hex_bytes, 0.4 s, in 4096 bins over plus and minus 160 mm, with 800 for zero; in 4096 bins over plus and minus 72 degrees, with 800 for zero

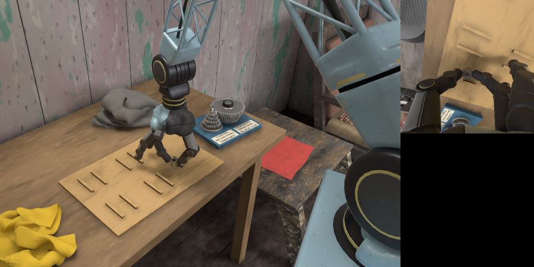R -45 664 832, 1 100 0, -91 1 41, 20, tips 0 -23 175, 30 98 175, 0 20 177, -30 97 176. Camera 1483, 3 57 82, 100 -5 0

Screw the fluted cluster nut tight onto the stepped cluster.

6B47EE7358017FD639F718008008008007E48098008008008007E47FC
